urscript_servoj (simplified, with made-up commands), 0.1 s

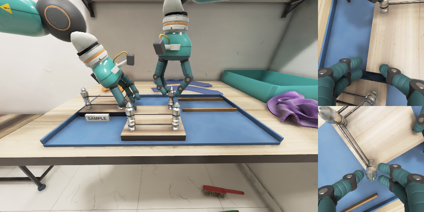R joints 101 41 -71 92 -93 90 -168, 507 -45 93, 0 0 -100, 51 86 0, 23, tips 0 -21 146, 12 19 147, -12 19 146. L joints 84 63 -69 111 -106 53 -109, 515 80 51, 25 -43 -87, -97 -7 -25, 28, tips 0 23 145, 12 -22 147, -12 -22 147. Torso joints 422. Base. Head -1 28. Camera 192 -1 202, 89 -1 -46, -1 -100 0
right: servoj([1.7690, 0.7238, -1.2405, 1.6000, -1.6281, 1.5720, -2.9282])
right: rq_move(208)
right: set_thumb([0.000, -0.021, 0.146])
right: set_index([0.012, 0.019, 0.147])
right: set_middle([-0.012, 0.019, 0.146])
left: servoj([1.4722, 1.0919, -1.2114, 1.9446, -1.8446, 0.9289, -1.9054])
left: rq_move(199)
left: set_thumb([0.000, 0.023, 0.145])
left: set_index([0.012, -0.022, 0.147])
left: set_middle([-0.012, -0.022, 0.147])
set_torso([0.422])
set_base([0.000, 0.000, 0.0000])
set_head([-0.0126, 0.4809])

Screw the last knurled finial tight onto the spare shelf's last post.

right: servoj([1.7695, 0.7233, -1.2402, 1.5990, -1.6283, 1.5723, -2.9300])
right: rq_move(211)
right: set_thumb([0.000, -0.018, 0.146])
right: set_index([0.012, 0.017, 0.147])
right: set_middle([-0.012, 0.017, 0.146])
left: servoj([1.4686, 1.0897, -1.2150, 1.9431, -1.8536, 0.9269, -1.9031])
left: rq_move(189)
left: set_thumb([0.000, 0.027, 0.147])
left: set_middle([-0.012, -0.023, 0.147])
set_head([-0.0124, 0.4788])
